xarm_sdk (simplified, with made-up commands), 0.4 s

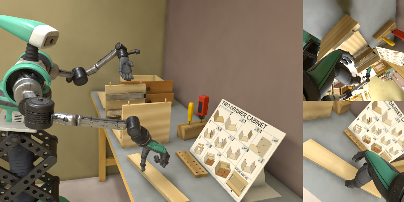R 537 -533 53, 0 0 -100, 97 23 0, 75, tips 15 2 124, 24 92 125, 6 92 125, -10 40 66, -21 39 60. L 581 69 314, 5 -100 -1, -3 -1 100, 56, tips 15 -11 124, 21 -83 125, 4 -82 125, -13 -83 122, -27 -85 109. Base. Camera 203 -1506 646, 29 91 -30, 96 -29 5
right.set_servo_cartesian([537.3, -533.1, 52.5, -179.9, 0.2, 103.3])
right.set_gripper_position(663)
right.move_thumb(14.8, 2.1, 124.1)
right.move_index(23.7, 91.9, 125.5)
right.move_middle(6.0, 92.2, 125.3)
right.move_ring(-9.7, 40.1, 65.8)
right.move_little(-21.3, 39.0, 59.6)
left.set_servo_cartesian([580.6, 69.1, 313.8, 90.7, -1.7, 3.0])
left.set_gripper_position(496)
left.move_thumb(14.9, -11.4, 124.4)
left.move_index(21.0, -82.5, 125.4)
left.move_middle(4.0, -82.3, 125.1)
left.move_ring(-12.5, -83.1, 121.5)
left.move_little(-27.3, -84.7, 109.2)
base.move(0.0, 0.0, 0.0)

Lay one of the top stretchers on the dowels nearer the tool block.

right.set_servo_cartesian([537.5, -532.7, 47.5, -180.3, 0.0, 103.3])
right.set_gripper_position(660)
right.move_thumb(14.9, 3.0, 124.6)
right.move_index(23.7, 91.6, 125.5)
right.move_middle(6.0, 92.9, 125.3)
right.move_ring(-9.7, 40.1, 65.3)
right.move_little(-21.0, 39.0, 59.4)
left.set_servo_cartesian([580.4, 69.3, 314.0, 90.6, -1.7, 3.0])
left.set_gripper_position(494)
left.move_thumb(14.9, -11.6, 124.4)
left.move_index(21.0, -82.7, 125.5)
left.move_middle(4.0, -82.1, 124.9)
left.move_ring(-12.5, -83.5, 121.7)
left.move_little(-27.4, -85.1, 109.2)
